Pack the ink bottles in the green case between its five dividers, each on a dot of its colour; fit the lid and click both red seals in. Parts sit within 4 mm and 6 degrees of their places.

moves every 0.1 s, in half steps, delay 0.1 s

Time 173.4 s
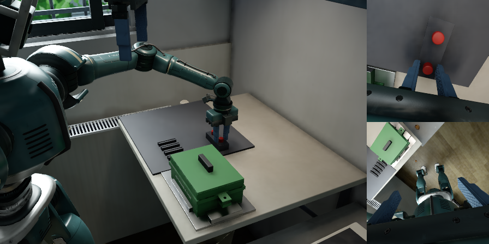C529 R479550409500600501486501401110e428521360 L537676522500600501590500544021e468598537

hold
hold
hold
L500496500
L500476500
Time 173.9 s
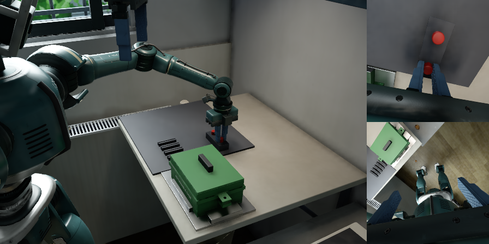C529 R479550409500600501486501401110e428521360 L537676522500600501590500544016e468598537

L500452500
L498428493
L499412483
L498414460
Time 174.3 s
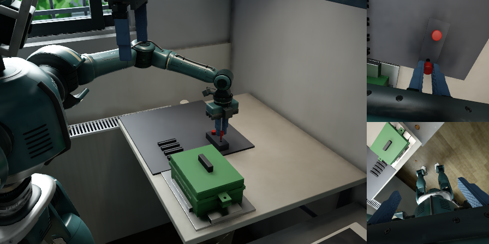C529 R479550409500600501486501401110e428521360 L537662520500600501590500544015e466593539

L496426436
L493442418500502503500e516472482
L494458408e523476475
L495470398500502500500e527484470
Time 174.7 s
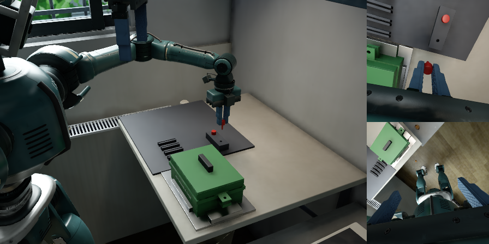C529 R479550409500600501486501401110e428522360 L536649506499600501590500543015e469587535

L494480394e532490465
L492490393e535494459
L491498391499502501500e533492455
L492500390
